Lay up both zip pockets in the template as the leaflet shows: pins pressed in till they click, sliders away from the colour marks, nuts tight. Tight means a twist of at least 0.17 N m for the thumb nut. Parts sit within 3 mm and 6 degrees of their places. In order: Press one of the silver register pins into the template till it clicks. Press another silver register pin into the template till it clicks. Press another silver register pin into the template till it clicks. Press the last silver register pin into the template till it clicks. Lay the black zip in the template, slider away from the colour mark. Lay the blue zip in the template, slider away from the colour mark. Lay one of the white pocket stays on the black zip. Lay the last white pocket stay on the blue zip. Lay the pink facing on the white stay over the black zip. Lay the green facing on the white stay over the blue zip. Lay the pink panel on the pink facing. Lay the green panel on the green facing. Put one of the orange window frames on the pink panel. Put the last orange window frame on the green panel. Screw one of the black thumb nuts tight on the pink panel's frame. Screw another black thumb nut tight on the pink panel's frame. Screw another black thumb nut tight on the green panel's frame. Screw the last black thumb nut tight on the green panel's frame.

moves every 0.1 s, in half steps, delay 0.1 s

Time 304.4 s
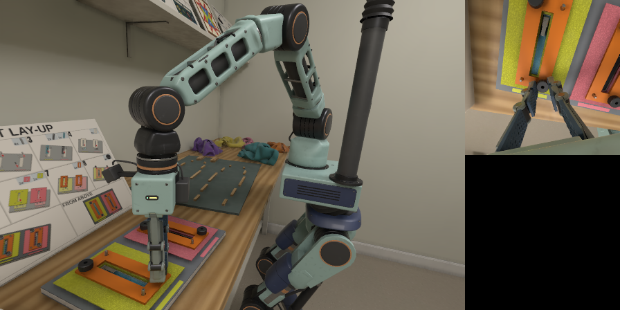C514 R471575343500600499497501600023e526461394

R501506504502606499500
R499506504502604499500e526512472
R501506504502604499500
R501508504503606501500
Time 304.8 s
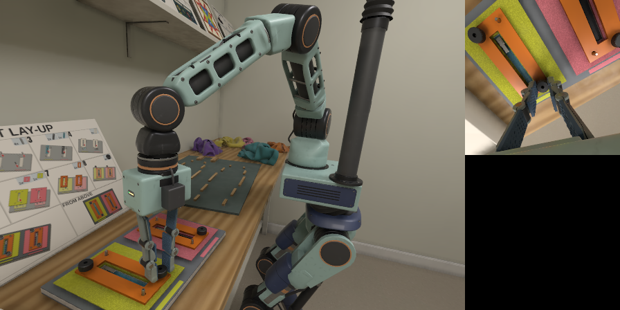C514 R471575343500600499570500571023e531462390

R499508503502606499500
R499508503502608499500
R499508503502606499500
R499508503503606501500
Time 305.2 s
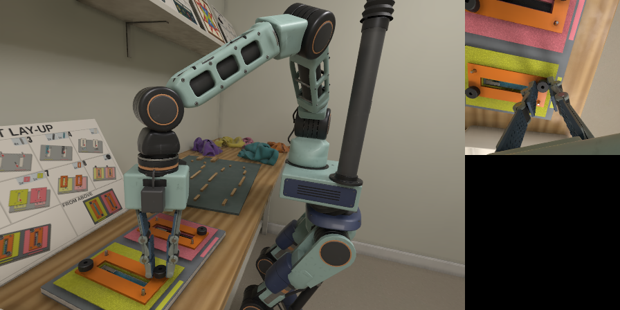C514 R471575343500600499600500499023e536464385

R499508503503606501500
R499508503502602499500
R497508503502574499500
R497508503503546501500
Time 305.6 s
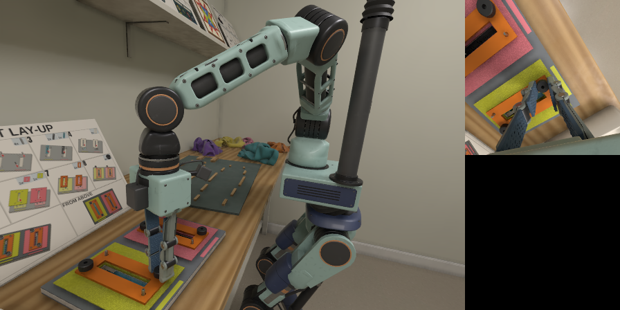C514 R472575343500600499570499429023e540467381

R497508505503534501500e520522478
R498510507502532499500e533542461
R497512509504530499500e547570446
R497514511504530501500e553596438
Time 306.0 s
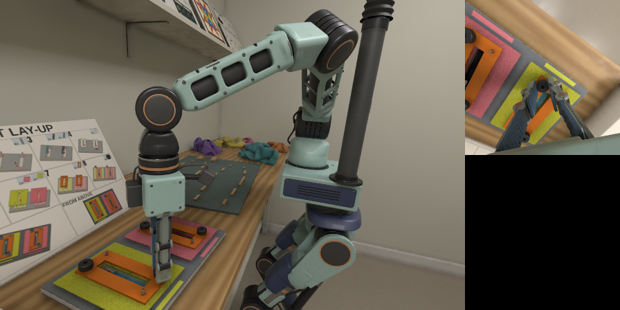C514 R472575343501600499546499411023e545472376

R497514511507530502514e558634434
R499512509505520503513e541614452
R498510507505506503500e519556481
hold
